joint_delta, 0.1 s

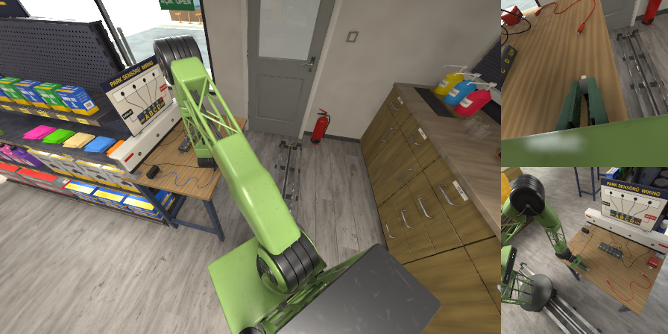R joints -4 55 131 -141 63 7, 807 -82 875, 67 -51 -54, -62 -79 -2, 14. Torso joints 734. Base. Camera 7 155 1652, 56 -33 -76, -51 -86 0

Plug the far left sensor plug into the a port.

R500468496512446537486
